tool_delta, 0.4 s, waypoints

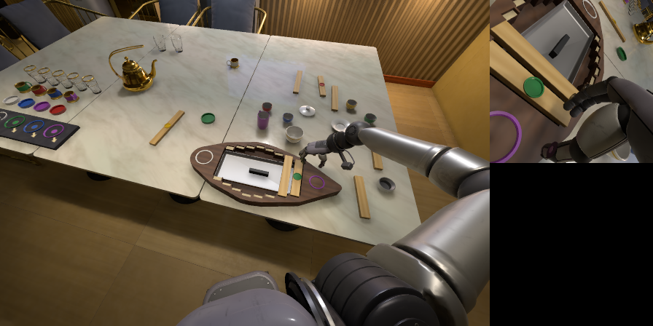R 243 579 406, 8 100 -2, -91 8 41, 45, tips 12 6 105, 17 63 105, 3 64 106, -8 34 55. Base. Head -15 55. Camera 674, 0 82 57, 100 0 0

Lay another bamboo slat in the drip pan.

R449431500491503517501t500500500i500500500m500500499r500500500 B500499500
